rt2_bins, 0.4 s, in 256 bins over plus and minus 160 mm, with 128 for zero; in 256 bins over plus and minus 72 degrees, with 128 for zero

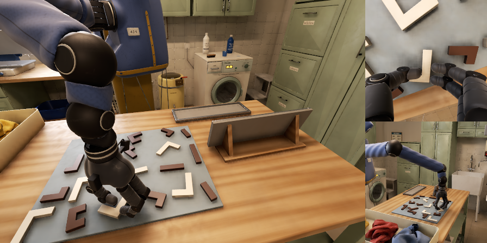R 893 -461 20, 0 0 -100, 80 60 0, 19, tips 0 -22 158, 15 20 160, -15 20 160. Camera 1202 -486 430, -69 51 -52, 60 80 -1

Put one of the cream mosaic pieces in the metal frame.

0 128 128 127 128 128 128 235 128 131 128 128 124 128 128 124 128
